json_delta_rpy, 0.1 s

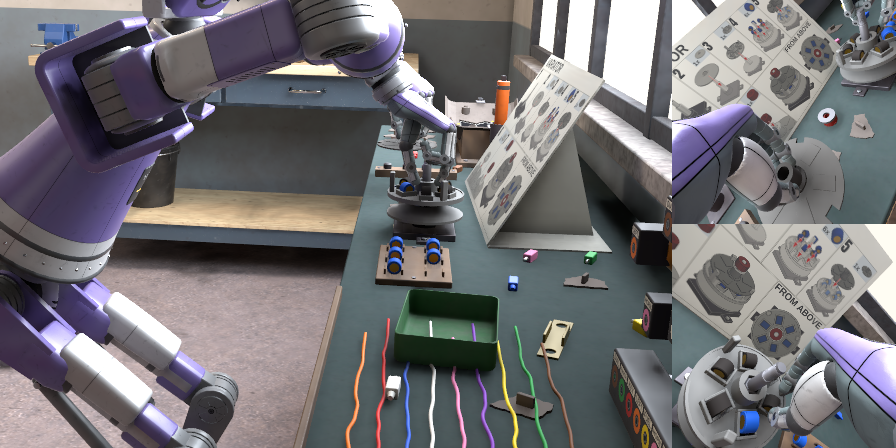R 503 -6 100, 0 -14 -99, 100 -2 0, 10, tips 15 29 124, 15 65 126, 6 44 74, -10 40 66. L 474 308 112, 0 0 -100, -87 50 0, 16, tips 15 -30 124, 24 -61 125, 6 -61 125, -10 -43 55. Base. Camera 448 -1292 400, -7 96 -29, 100 7 2

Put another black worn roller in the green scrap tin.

{"right": {"position": {"x": 0.3, "y": 0.3, "z": -3.8}}, "left": {"grip": 0.01}}
